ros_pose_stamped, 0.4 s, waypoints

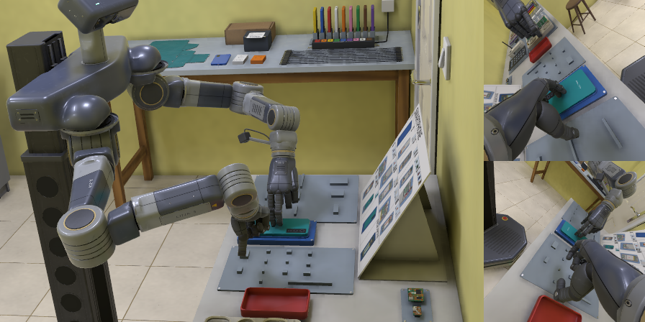R 414 -255 89, 0 0 -100, -2 100 0, 28, tips 16 17 107, 16 77 108, 6 44 74, -10 40 66, -21 39 59. L 452 8 40, 0 10 -99, -1 99 10, 80, tips 15 1 124, 24 -94 125, 6 -93 125, -10 -40 66, -21 -39 59. Base. Camera 700 -1602 895, -18 90 -40, 98 17 -8
right_pose: {position: {x: 0.4143, y: -0.2553, z: 0.0895}, orientation: {x: 0.012, y: -1.000, z: -0.001, w: 0.000}}
right_gripper: {position: 0.0280}
right_thumb: {thumb_x: 0.0163, thumb_y: 0.0173, thumb_z: 0.1067}
right_index: {index_x: 0.0164, index_y: 0.0766, index_z: 0.1078}
right_middle: {middle_x: 0.0057, middle_y: 0.0440, middle_z: 0.0744}
right_ring: {ring_x: -0.0098, ring_y: 0.0404, ring_z: 0.0657}
right_little: {little_x: -0.0214, little_y: 0.0393, little_z: 0.0592}
left_pose: {position: {x: 0.4524, y: 0.0081, z: 0.0401}, orientation: {x: -0.003, y: 0.999, z: 0.051, w: 0.002}}
left_gripper: {position: 0.0801}
left_thumb: {thumb_x: 0.0150, thumb_y: 0.0015, thumb_z: 0.1243}
left_index: {index_x: 0.0237, index_y: -0.0941, index_z: 0.1255}
left_middle: {middle_x: 0.0062, middle_y: -0.0931, middle_z: 0.1246}
left_ring: {ring_x: -0.0098, ring_y: -0.0402, ring_z: 0.0657}
left_little: {little_x: -0.0213, little_y: -0.0387, little_z: 0.0591}
base: {forward: 0.0000, left: 0.0000, turn_left: 0.000}

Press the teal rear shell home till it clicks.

right_pose: {position: {x: 0.4155, y: -0.2549, z: 0.0889}, orientation: {x: 0.012, y: -1.000, z: -0.001, w: 0.001}}
right_gripper: {position: 0.0283}
right_thumb: {thumb_x: 0.0164, thumb_y: 0.0174, thumb_z: 0.1067}
right_index: {index_x: 0.0164, index_y: 0.0764, index_z: 0.1078}
right_middle: {middle_x: 0.0057, middle_y: 0.0440, middle_z: 0.0745}
right_little: {little_x: -0.0206, little_y: 0.0396, little_z: 0.0587}
left_pose: {position: {x: 0.4526, y: 0.0102, z: 0.0216}, orientation: {x: -0.002, y: 0.998, z: 0.061, w: -0.001}}
left_gripper: {position: 0.0827}
left_thumb: {thumb_x: 0.0151, thumb_y: 0.0010, thumb_z: 0.1243}
left_index: {index_x: 0.0237, index_y: -0.0959, index_z: 0.1254}
left_middle: {middle_x: 0.0063, middle_y: -0.0969, middle_z: 0.1255}
left_ring: {ring_x: -0.0098, ring_y: -0.0402, ring_z: 0.0651}
left_little: {little_x: -0.0210, little_y: -0.0387, little_z: 0.0591}
